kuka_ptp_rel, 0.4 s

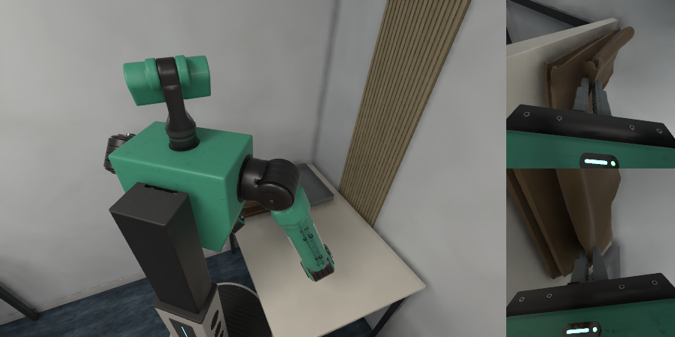R joints 3 24 -34 87 35 -15 73, 571 -121 71, 73 50 -47, 37 30 88, 7. L joints 50 5 -127 89 0 -106 58, 442 51 72, 82 33 -46, 37 30 88, 7. Torso joints 801. Base. Camera -411 -350 1080, 75 26 -62, 31 -95 -2

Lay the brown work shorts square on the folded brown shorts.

R: PTP_REL {A1 0.08, A2 0.16, A3 -0.36, A4 -0.49, A5 0.36, A6 0.60, A7 -0.17}
R: GRIP(7.6)
L: PTP_REL {A1 -0.36, A2 -0.19, A3 -0.03, A4 -0.45, A5 -0.14, A6 0.08, A7 0.07}
L: GRIP(7.8)
